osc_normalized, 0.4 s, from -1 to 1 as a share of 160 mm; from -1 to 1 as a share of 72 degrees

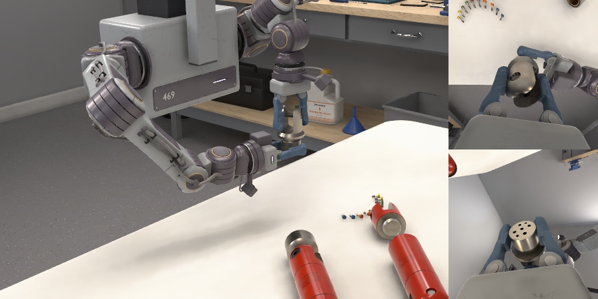R 362 3 164, 24 97 0, -97 24 1, 37. L 361 -1 222, 0 0 -100, -25 -97 0, 47. Base. Camera 1315 -1137 700, -67 66 -34, 71 70 -4

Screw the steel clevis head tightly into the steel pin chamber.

[0.000, 0.000, 0.000, 0.000, 0.000, 0.000, 0.23, -0.003, -0.001, -0.001, 0.000, -0.004, -0.593, -0.04, 0.000, 0.000, 0.000]
